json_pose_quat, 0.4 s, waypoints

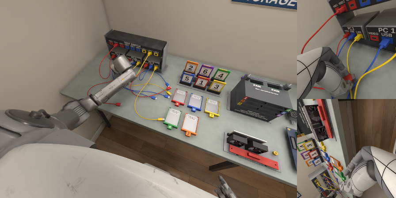R 230 -224 89, 62 71 32, 49 -4 -87, 9, tips 16 33 135, 16 68 135, 7 47 80, -11 44 71. L 639 443 21, 16 -1 -99, -39 -92 -5, 4, tips 16 -37 134, 17 -66 136, 7 -48 67, -11 -46 60. Base. Head 22 55. Camera 118 28 637, 53 22 -82, 38 -93 0
{"right": {"position": [0.230, -0.224, 0.089], "rotation": [0.687, -0.578, 0.092, -0.431], "gripper": 0.009, "thumb": [0.016, 0.033, 0.135], "index": [0.016, 0.068, 0.135], "middle": [0.007, 0.047, 0.080], "ring": [-0.011, 0.044, 0.071]}, "left": {"position": [0.639, 0.443, 0.021], "rotation": [0.010, -0.976, 0.202, -0.078], "gripper": 0.004, "thumb": [0.016, -0.037, 0.134], "index": [0.017, -0.066, 0.136], "middle": [0.007, -0.048, 0.067], "ring": [-0.011, -0.046, 0.060]}, "base": [0.000, 0.000, 0.000], "head": [0.385, 0.959]}

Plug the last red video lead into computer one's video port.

{"right": {"thumb": [0.015, 0.032, 0.134], "middle": [0.007, 0.047, 0.079]}, "left": {"position": [0.641, 0.442, 0.016], "rotation": [0.009, -0.977, 0.199, -0.079], "gripper": 0.000, "thumb": [0.016, -0.041, 0.132], "index": [0.018, -0.060, 0.133], "middle": [0.007, -0.047, 0.074], "ring": [-0.011, -0.044, 0.067]}}
